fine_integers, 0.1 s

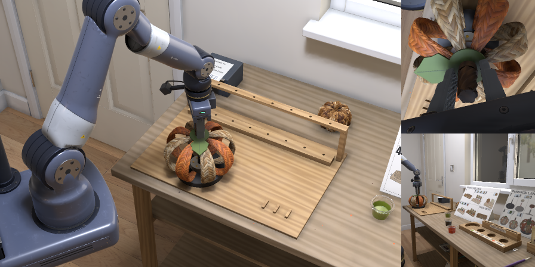R 467 115 909, 0 0 -100, 24 97 0, 32. Base. Camera -55 -1100 2115, 29 67 -68, 91 -41 -2
46748,11480,90857,-3717,-31193,73,3235,0,0,0

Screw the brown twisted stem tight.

46814,11448,90901,-3736,-31191,72,1535,6,-5,5
